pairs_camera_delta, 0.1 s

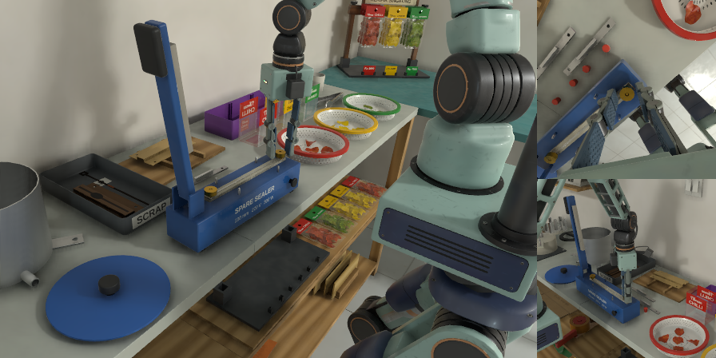R 27 -72 997, -7 87 49, 90 -15 40, 34. Base. Camera 1307, 7 -87 -49

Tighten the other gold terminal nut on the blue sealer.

position x=+0 y=+1 z=+0 rotation rx=+1.8 ry=-23.1 rz=-12.9 | base forward=+0 left=+0 turn_left=+0.0
